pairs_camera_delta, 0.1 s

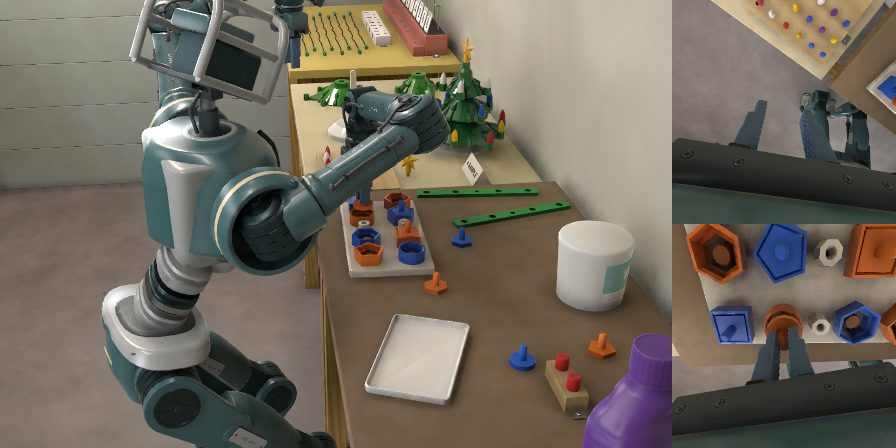R 58 -61 1865, 2 89 45, 27 43 -86, 12. L -107 -391 2086, 1 90 45, 44 40 -81, 40. Base. Camera 862, -1 -89 -45

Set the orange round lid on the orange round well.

R: position x=-2 y=+7 z=+4 rotation rx=+0.2 ry=+0.0 rz=+0.2 grip=-3 | L: position x=+0 y=+0 z=+0 rotation rx=+0.1 ry=+0.0 rz=+0.0
